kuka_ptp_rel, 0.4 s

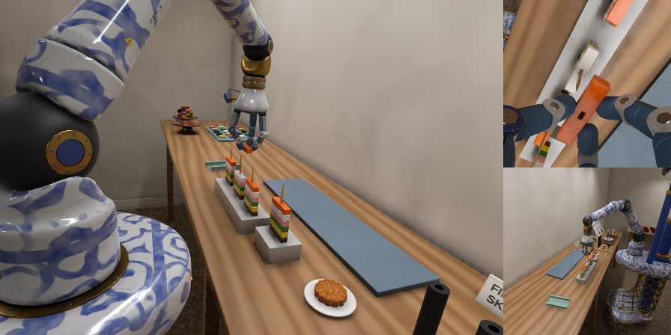R joints -40 33 4 83 -1 65 45, 430 358 191, -3 0 -100, 100 0 -3, 19, tips 0 -19 147, 15 9 145, -14 9 145. Torso joints 527. Base. Camera 167 -382 383, 34 89 -31, 94 -33 7

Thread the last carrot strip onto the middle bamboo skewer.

PTP_REL {A1 2.08, A2 0.46, A3 1.77, A4 0.48, A5 3.36, A6 -0.10, A7 -2.83}
GRIP(4.4)
